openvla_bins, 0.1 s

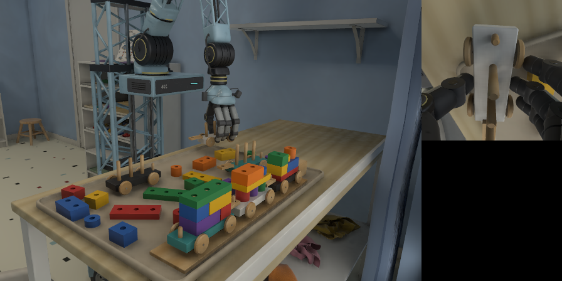R 25 -28 1188, -2 97 25, 52 22 -83, 44, tips 0 -34 176, 30 48 178, 0 33 178, -30 48 178. Base. Camera 357, 2 -97 -26

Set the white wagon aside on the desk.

137 127 136 127 151 134 48 128 128 128 128 128 128 128 127 128 128 128 128 128 128 128
